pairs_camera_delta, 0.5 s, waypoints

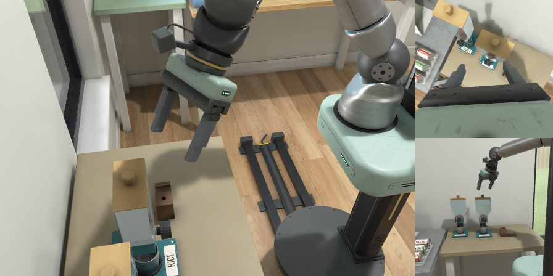R -51 1 598, -38 86 32, -65 -50 57, 80. Camera 752, -1 -74 -67

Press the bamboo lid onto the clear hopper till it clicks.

done
